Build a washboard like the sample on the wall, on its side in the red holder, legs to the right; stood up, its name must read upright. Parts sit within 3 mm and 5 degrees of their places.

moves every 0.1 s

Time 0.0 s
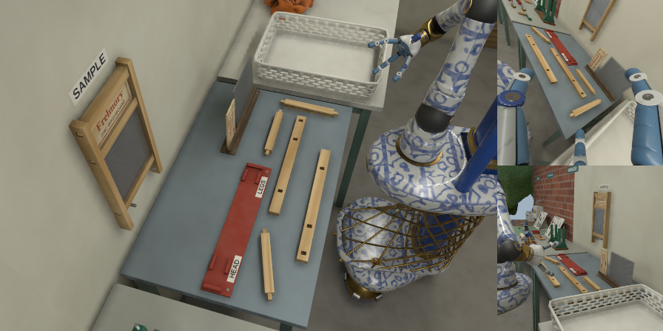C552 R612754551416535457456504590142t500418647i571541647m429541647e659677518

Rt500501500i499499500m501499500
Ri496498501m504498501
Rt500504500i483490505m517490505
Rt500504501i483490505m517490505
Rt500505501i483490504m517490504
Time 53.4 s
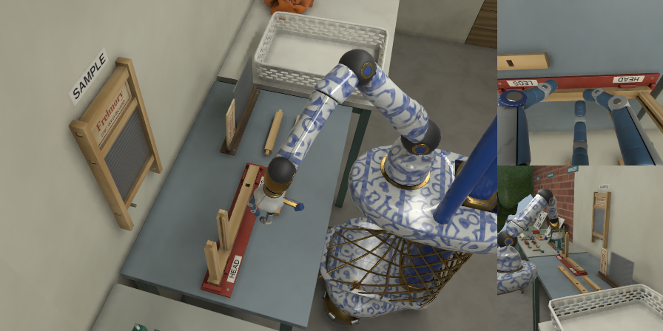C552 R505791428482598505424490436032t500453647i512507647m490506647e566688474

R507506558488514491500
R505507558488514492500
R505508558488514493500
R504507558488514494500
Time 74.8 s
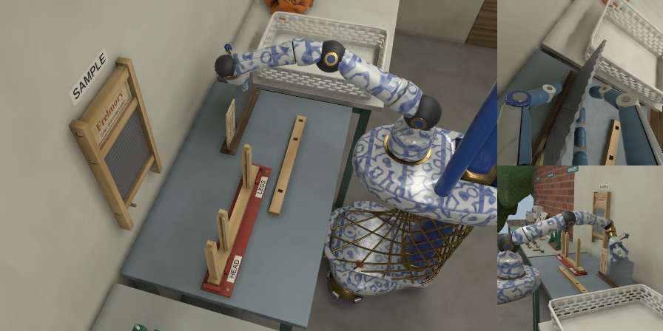C552 R491775565520573566596500470044t500460647i521512647m479512647e558717518

R499503501
R500501501
hold
hold
hold
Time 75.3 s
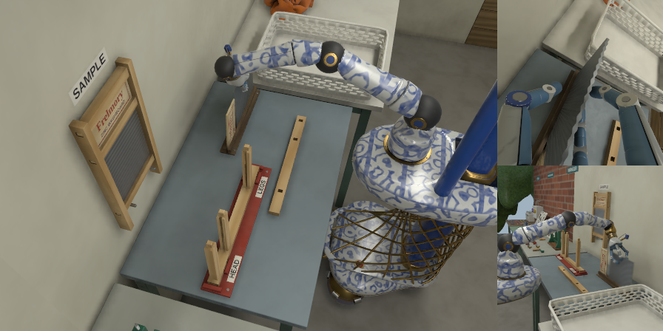C552 R491776565520573566596500471044t500460647i521512647m479512647e558717519

hold
Rt500514501
hold
Rt500515500
Rt500517497
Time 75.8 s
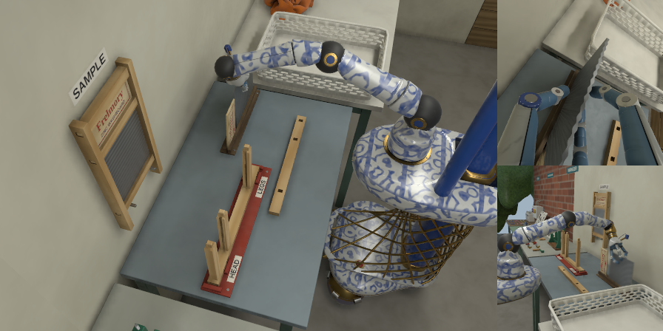C552 R491776565520573566596500471034t500474648i521512647m479512647e558717519

Rt500518496
Rt500518495
Rt500517494
Rt500515494
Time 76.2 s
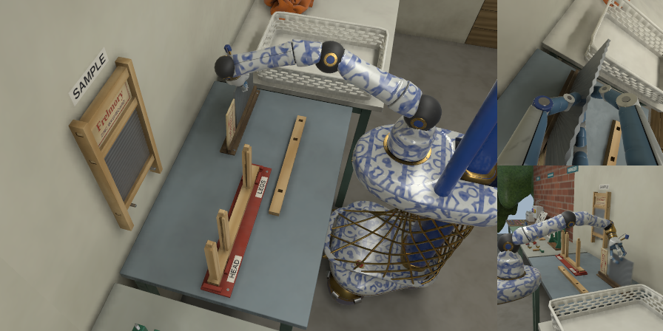C552 R491776565520573566596500471021t500494643i521513647m479513647e558717519

Rt500516493m500498499
Rt500516492i500496499m499496498
Rt500517490i500492498m499492497
Rt500518488i500487497m500487497
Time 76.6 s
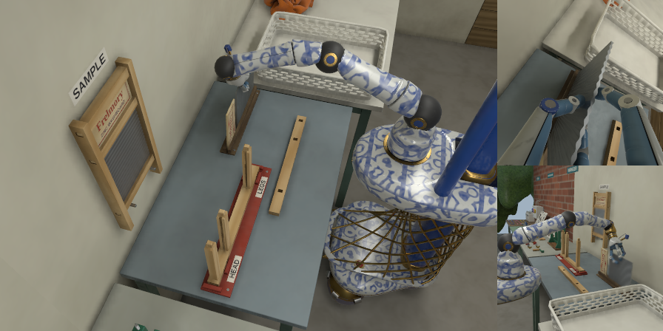C552 R491776565520573566596500471022t500501643i521518647m478517646e558717519

R500499499t500519486i499484496m501485496
R500496499t500519484i497483496m503483497
R500493500
R500488500
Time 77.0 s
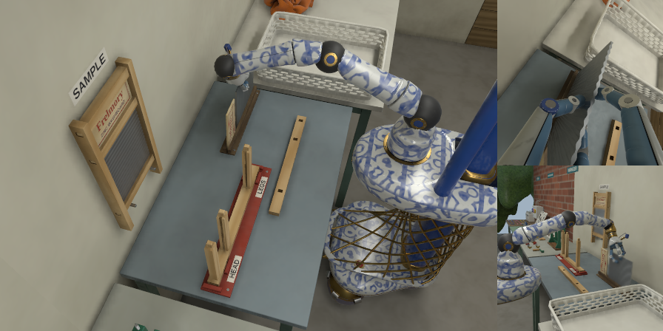C552 R491775565520573566596500471021t500501643i521517647m478516647e558717518

R500484500
R501478499500502502500
R504476498500504503500
R506475496500507506500
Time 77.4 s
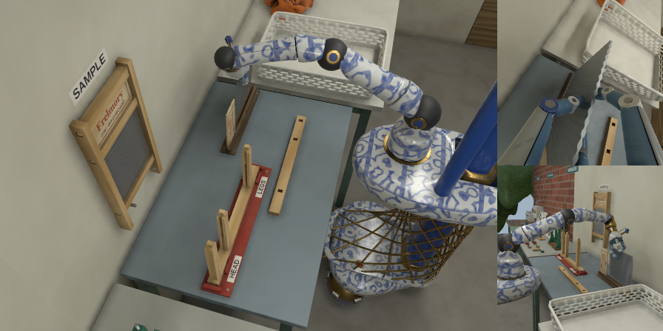C552 R492766564521573565594503467020t500500643i521516647m478516647e559714517

R508476495500510508500
R510476494499512510500e510484504
R511477492498514512500
R511477491498516512500
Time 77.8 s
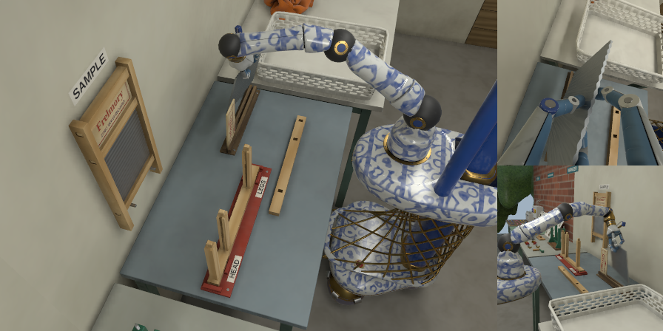C552 R496757562520577560585517450020t500500643i521516647m478516647e564707519

R511477490498517512500
R510477489498516512500
R510478489498516511500i500494500m501495499
R510479488497517511500i501491500m501492499
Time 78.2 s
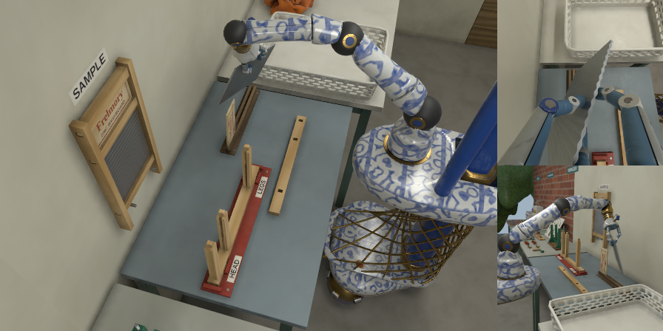C552 R500748557520582554567529432022t500501642i521518647m478518647e568700518

R508479488496517511500i501486499m501488498
R508479487496517510500t500515487i499484498m503484497
R508480486496516510500t500513489i496483497m505482496
R507481485496516510500i495482496m507481495
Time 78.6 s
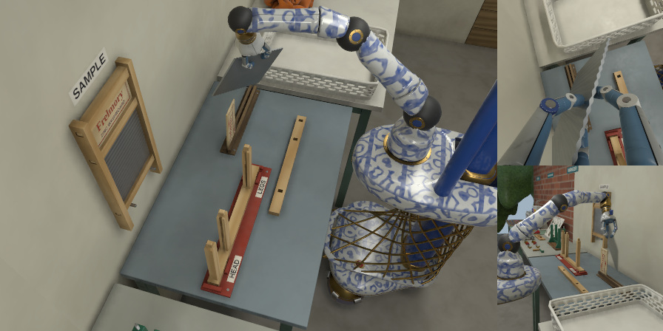C552 R503740551518588545544534417020t500499643i521514647m479516647e572695517

R508480485495517510500
R507481484494517510500
R506482483494517510500
R505482483494516510500
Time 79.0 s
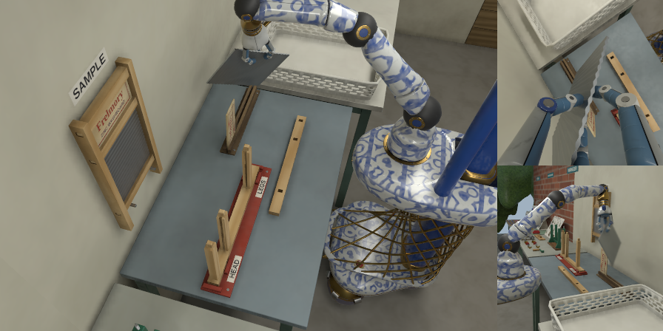C552 R505733544514593534516532407019t500498643i522512647m480515647e575691516

R505482482494516509500
R505482481494517509500
R504483480493517509500
R503484479493516509500
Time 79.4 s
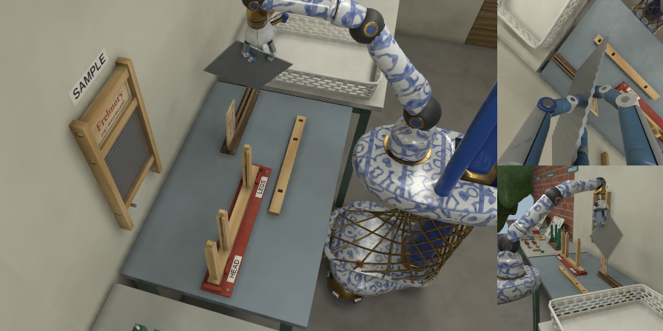C552 R507726535508597523490524404019t500498643i522513647m480515648e579687514

R503485478492516509500
R503485477492516509500e513490501
R502485477492516509500
R501486476491516509500
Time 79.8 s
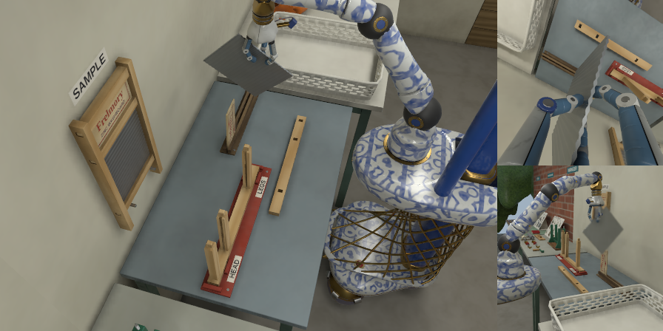C552 R507721525499599512465511407019t500498643i522513647m480515647e584683514

R501486475491516509500
R501487474491516508500
R500487474490516507500
R499488473489516507500
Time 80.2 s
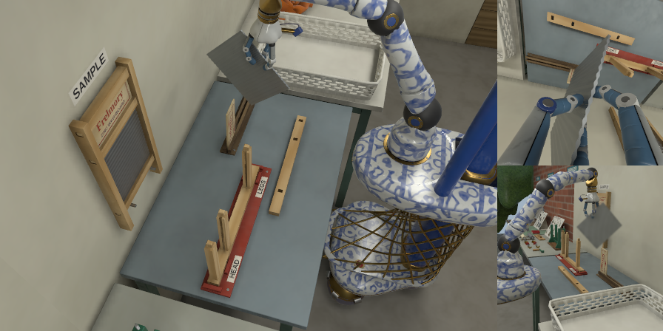C552 R506716515491600502446496416019t500498643i522513647m480514647e590679512

R499489472489516507500
R498489470489515507500
R497490469489515506500
R496491469489515505500
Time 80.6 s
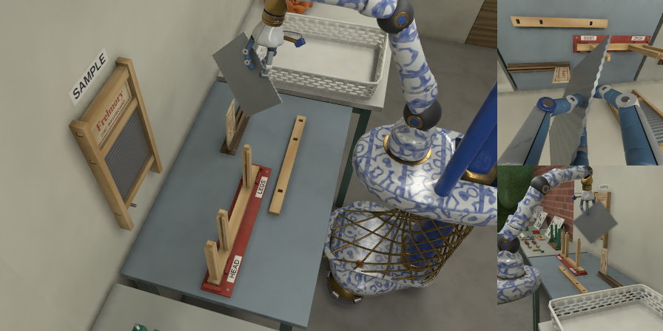C552 R505712501479597489427477435019t500497643i521513647m480513647e595675509

R496491468488515505500
R495492467487515504500
R495493467487515503500
R493495467487515502500
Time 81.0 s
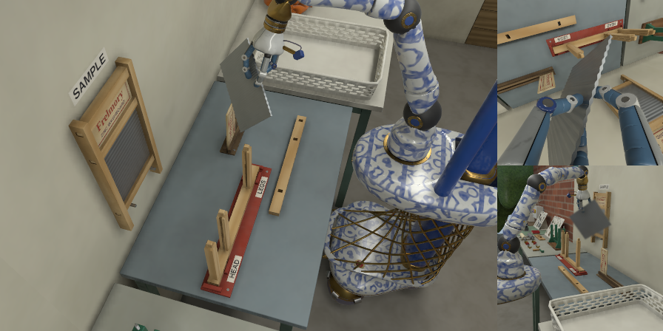C552 R502709487471593478417464458019t500497643i521513647m480513647e598673506

R493496467486514502500
R492496466486514500500
R492497466486514499500
R491498466485513498500
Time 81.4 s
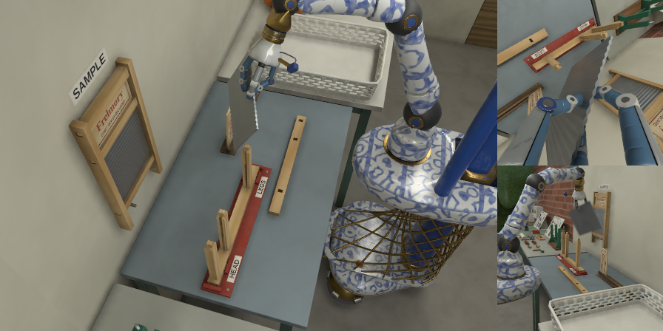C552 R498709472465588466410458485018t500497643i521514648m480512647e598672503

R491499467485512496500
R490500468485512495500
R489501469486512494500
R490501469486511492500
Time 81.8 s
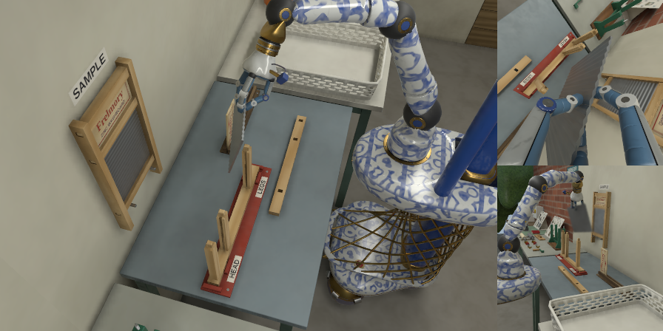C552 R493709458465582455407466509018t500497643i521514648m480512647e594674502

R490502470485510491500
R489503471485509490500
R489503473486509490500e479513500
R490503476488508490500
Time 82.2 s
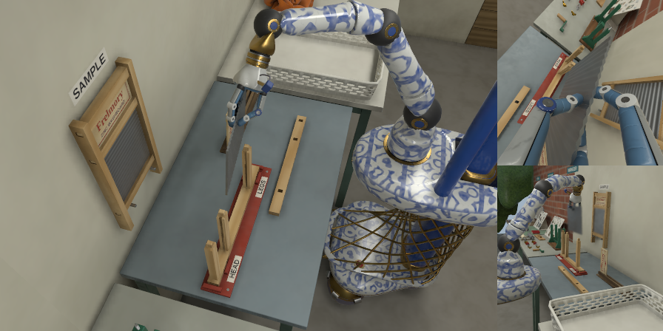C552 R489710447469577444405481526018t500497643i521513648m480512647e586679501

R492503480490506491500
R495502486492504493500
R497501491495502496500
hold
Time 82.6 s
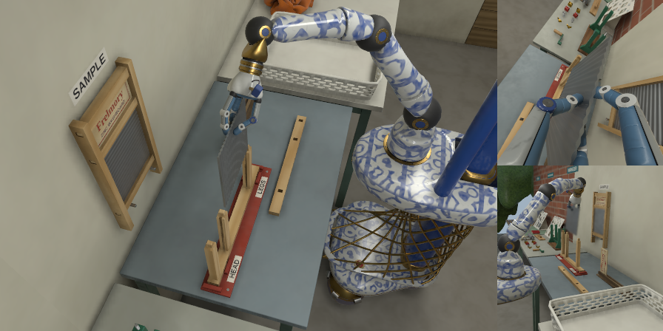C552 R486711440474573438406495534018t500497643i521513648m480512647e580682500

R500499499499501500500
hold
hold
hold
R500500500501500500500
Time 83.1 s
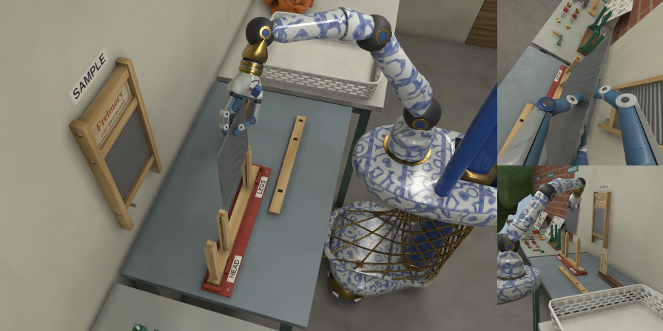C552 R486711440473573437406495534018t500497643i521513648m480512647e580682500

R500501500502500501500
R501503501504500502500
R501505501506501502500
R501508501505501502500
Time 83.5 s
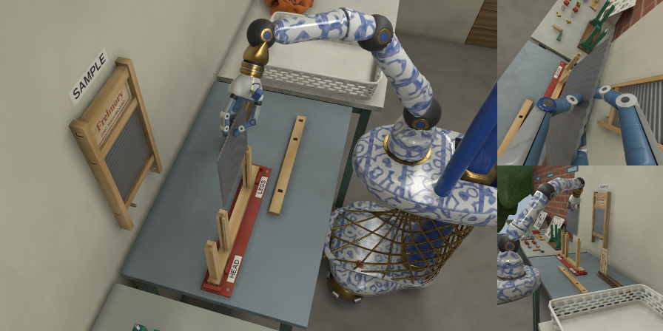C552 R486713440471576442407491534018t500497643i521513648m480512647e581682499

R500511500504501502500
R500512501
R501511500501500500500
R501509500
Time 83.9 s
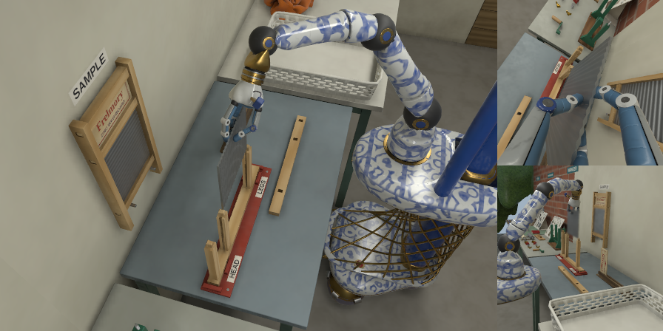C552 R486718440470578445407489535018t500497643i521513648m480512647e582681499

R500506500
hold
hold
R501499501
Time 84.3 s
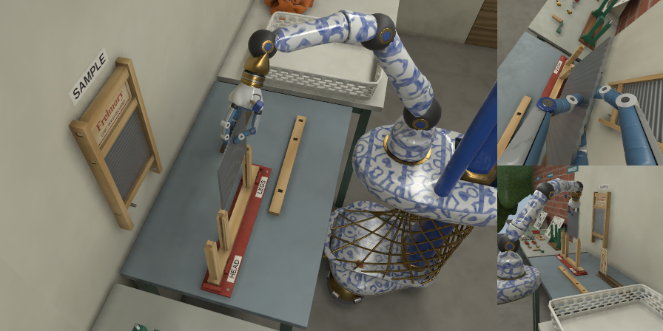C552 R486720440470578445407489535018t500497643i521513648m480512647e582681499

hold
hold
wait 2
R501500500
R501502500500500501500
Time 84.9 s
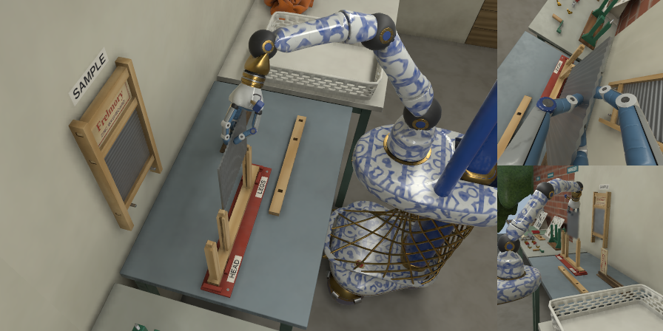C552 R486721440470578445407489534018t500497643i521513648m480512647e582681499

R501503501
R500503501
R500504501
R500505500
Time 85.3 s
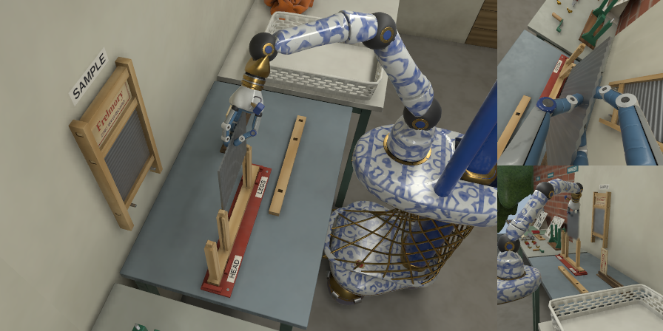C552 R486723440470578445407488534018t500497643i521513648m480512647e583680499

R501505500
R501504501
R501504501
R500503500
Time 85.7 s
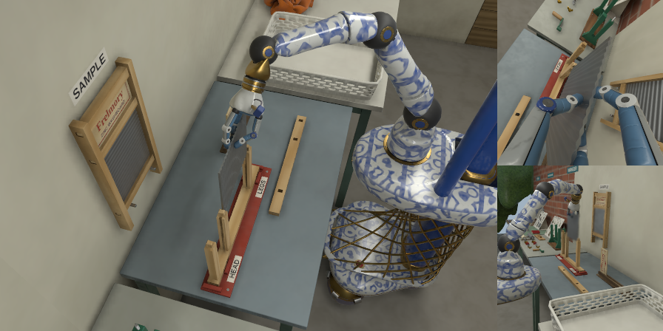C552 R486725440470578445407488534018t500497643i521513648m480512647e583680500

R500501500
hold
hold
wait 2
R500504500
